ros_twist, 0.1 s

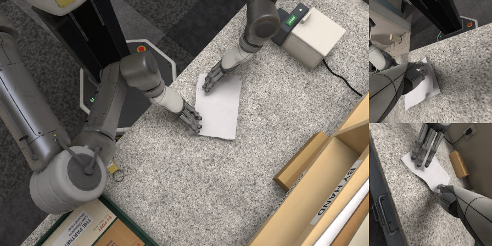R 414 -92 25, -4 -36 -93, 89 42 -20, 38, tips 30 105 101, 29 155 104, 5 163 114, -19 157 105. L 520 150 45, 52 -1 -85, 62 69 37, 39, tips 30 -105 101, 29 -155 105, 4 -165 110, -19 -156 105. Camera 623 -233 953, -15 17 -97, 75 66 -1

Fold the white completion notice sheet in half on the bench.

right_twist: {linear: {x: 0.007, y: -0.005, z: 0.013}, angular: {x: 0.00, y: 0.00, z: 0.00}}
right_gripper: {position: 0.038}
right_thumb: {thumb_x: 0.000, thumb_y: 0.000, thumb_z: 0.000}
right_index: {index_x: 0.000, index_y: 0.000, index_z: 0.000}
right_middle: {middle_x: 0.000, middle_y: 0.000, middle_z: 0.000}
right_ring: {ring_x: 0.000, ring_y: 0.000, ring_z: 0.000}
left_twist: {linear: {x: 0.003, y: -0.001, z: 0.005}, angular: {x: 0.00, y: 0.00, z: 0.00}}
left_gripper: {position: 0.039}
left_thumb: {thumb_x: 0.000, thumb_y: 0.000, thumb_z: 0.000}
left_index: {index_x: 0.000, index_y: 0.000, index_z: 0.000}
left_middle: {middle_x: 0.000, middle_y: 0.000, middle_z: 0.000}
left_ring: {ring_x: 0.000, ring_y: 0.000, ring_z: 0.000}
